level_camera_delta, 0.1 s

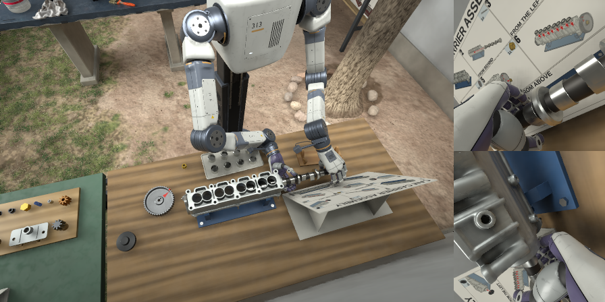R 264 847 339, 54 -44 -72, -6 83 -56, 58, tips 15 11 124, 21 83 126, 4 83 125, -12 84 121, -28 86 109. L 436 888 377, 27 95 -16, -42 27 87, 44, tips 15 -17 124, 21 -76 126, 4 -77 126, -12 -77 122, -27 -80 109. Base. Camera 950, 1 87 49, 100 -1 0

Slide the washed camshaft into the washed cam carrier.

R500500500500500500499i500500500m500500500r500500500 L507502509515504515501t500500500i500500500m500500500r500501500l499501500 B500500500
